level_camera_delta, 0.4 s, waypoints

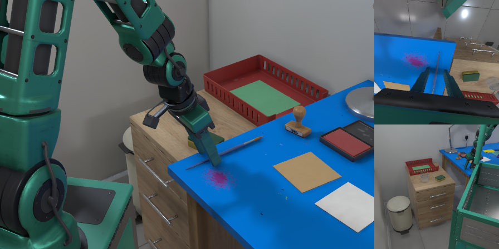R 19 734 990, 31 93 18, -51 0 86, 46. Camera 1013, -2 55 84, 100 4 0

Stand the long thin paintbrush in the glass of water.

R500503500500501500500
